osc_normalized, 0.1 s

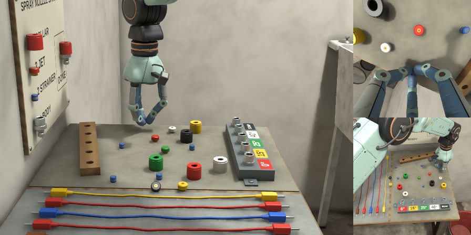R 503 -368 29, 0 0 -100, 98 21 0, 6, tips 0 -9 146, 11 6 146, -10 6 146. Camera 229 575 373, 19 -92 -33, -98 -21 2

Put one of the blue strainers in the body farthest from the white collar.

[-0.135, -0.014, 0.033, 0.000, 0.000, 0.000, 1.00, 0.000, 0.000, 0.000, 0.000, 0.000, 0.000, 0.000, 0.000, 0.000]
